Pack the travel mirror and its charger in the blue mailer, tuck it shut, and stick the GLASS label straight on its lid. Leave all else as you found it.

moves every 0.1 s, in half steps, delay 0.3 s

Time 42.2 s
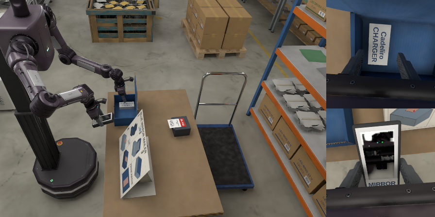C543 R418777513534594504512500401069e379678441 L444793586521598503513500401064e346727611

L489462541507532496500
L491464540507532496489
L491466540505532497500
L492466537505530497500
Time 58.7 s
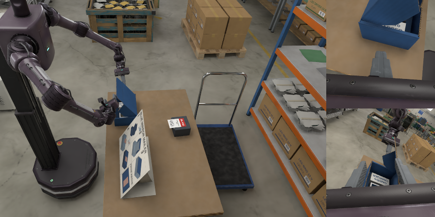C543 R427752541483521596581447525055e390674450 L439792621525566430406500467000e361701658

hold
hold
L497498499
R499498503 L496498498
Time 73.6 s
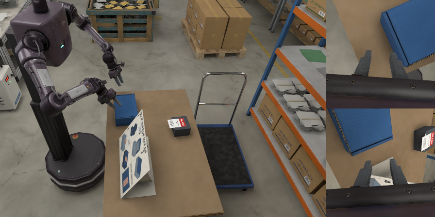C543 R439770539557582504582443506035e380693458 L432783614537592487474496403035e359701684

hold
hold
hold
hold
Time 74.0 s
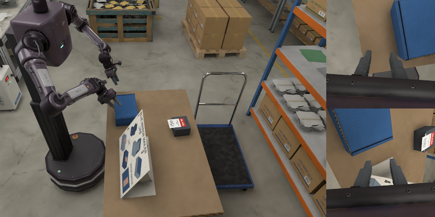C543 R438770539557582504582443507035e380693458 L427782615534594496490500400035e356703682

hold
L498502497
hold
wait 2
B501499503
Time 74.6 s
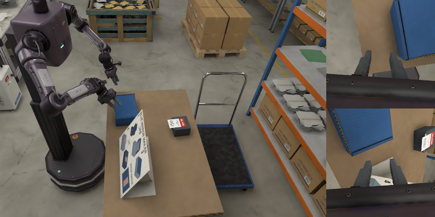C543 R438770539557582504582443507035e380693458 L427782615534594496490500401035e356704682

B505494513
B511486528
B517478543
B522472555
B525468563
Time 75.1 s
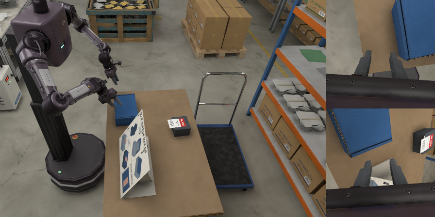C543 R440770541557582505581443509035e382693458 L426782616534594497492500400035e355704681

R500500496 B527467567
B527468566
B524470561
B520475552
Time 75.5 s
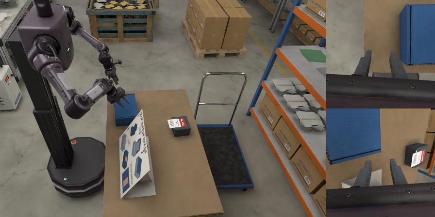C543 R454770546555582515579443523035e408693455 L427782617534594503510500400035e346704671

B515481539
B509489523
hold
hold
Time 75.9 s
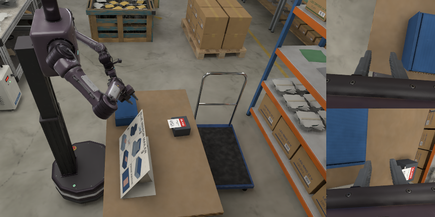C543 R465770555551582525574443536035e438693458 L426782620532594509527500404035e336704658

R515484494500502500506 B500500500
R542470480499506503515
R574470464500512504500
R595476453499514505515
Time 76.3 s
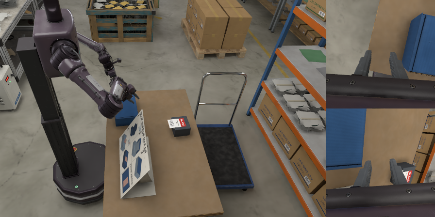C543 R466770556551582526573443538035e444693459 L425782621532594510530500404035e334703656

R604492448498516504500
R603514451498516504500
R597538452498516504500
R595550456499514503500
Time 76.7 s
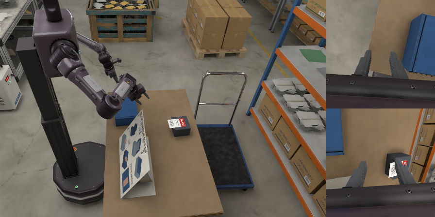C543 R484764548550584521577445532054e443691456 L426782621532594510530500405035e335704655

R592558455499514503500e515504526
R586558456499514503500
R569546467498510501500
R549532476500506500500
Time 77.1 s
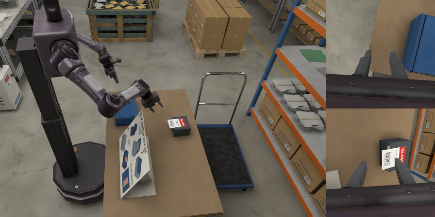C543 R506773538550586514582448523054e445691457 L426782621532594510530500405035e335704655

R525516488
hold
hold
hold
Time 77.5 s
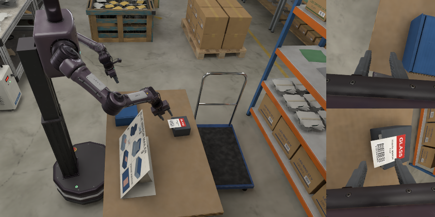C543 R520783531549587510585450518054e447692463 L426782621532594510530500405035e334704655

R511518498
R523538500500502500500
R525546504
R525542504500500500500
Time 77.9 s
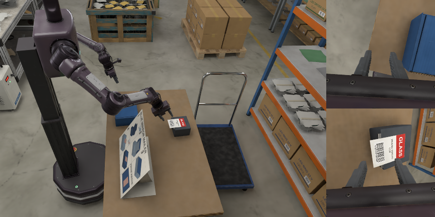C543 R521784531549586510585450518054e447693464 L425782621532594510530500405035e334704655

R520536502
R514528501
R512524500
R510520501500500500491
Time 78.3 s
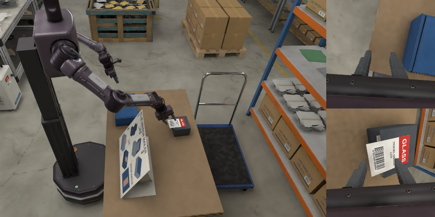C543 R527794532549587510585450517054e449696472 L426782621532594510530500405035e334704655

R505500501
R497478499500500500481
R495468496
R494472497500500500460
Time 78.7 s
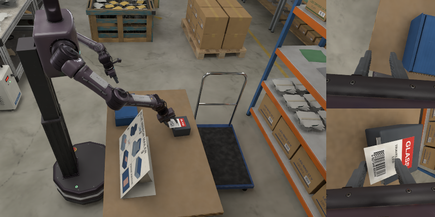C543 R530799532549587510585450517054e449699478 L426782621532594510530500405035e334704655

R496482498500500500460
R499494498500500500470
hold
hold
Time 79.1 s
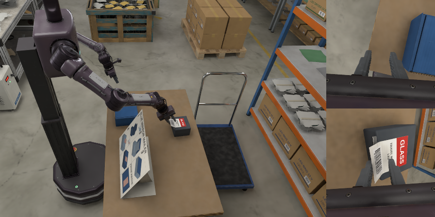C543 R529793532549587510585450517022e449697475 L425782621532594510530500405035e334704655

hold
R500498500
R502480499
R503456501
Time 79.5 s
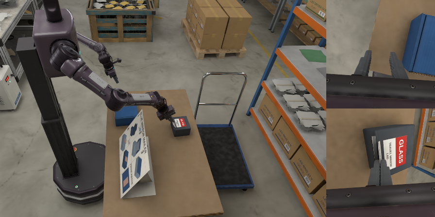C543 R529793532549587510585450517000e449697474 L426782621532594510530500405035e335704655

R502434499
R496420500e508468474
R485408506502498496500e506466466
R470406516503496494500
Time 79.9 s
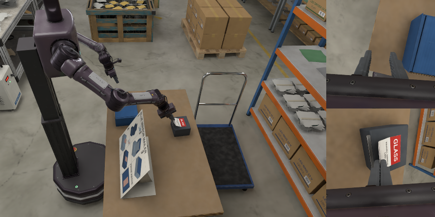C543 R530787533549587510585450517000e450695472 L426782621532594510530500405035e334704655

R441418535507492484500
R417436556509486476500
R398462567512484472500
R396480571513484471500
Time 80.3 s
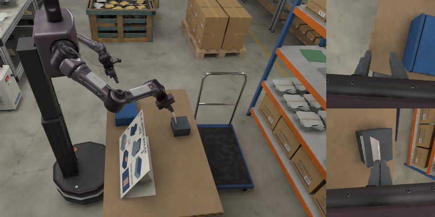C543 R526767535552584513582446518000e450688464 L426782621532594510530500405035e334704655

R401502565512486472500e491506493
R412516556511488475500
R416522554511488475500
R417522551509488476500
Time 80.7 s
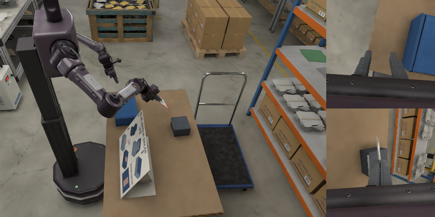C543 R504759549566570526567429522000e445688455 L425782621532594510530500405035e334704655

R418522550509490476500
R411526555510490473500
R405528559511488471500e486574606
R413522554510488473500e456584579
